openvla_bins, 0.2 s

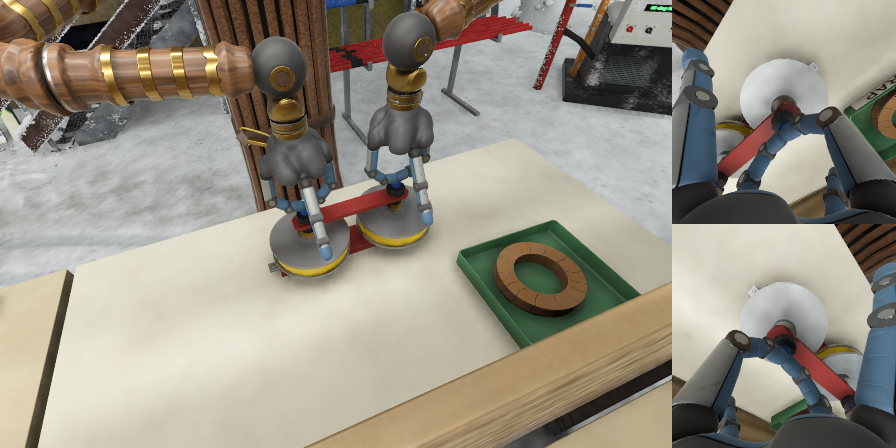R -64 -32 687, 7 69 72, 94 -29 19, 0, tips 0 -7 159, 139 0 163, 0 8 159, -138 0 164. L 131 -93 730, 6 69 72, 94 -29 20, 0, tips 0 6 159, 129 0 171, 0 -7 159, -130 0 170. Base. Camera 627, -6 -68 -73

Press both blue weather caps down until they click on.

128 130 130 128 128 128 0 128 128 128 124 128 131 128 129 129 131 128 131 129 131 130 128 128 128 0 128 128 128 127 127 129 128 128 129 130 129 129 128 128 128
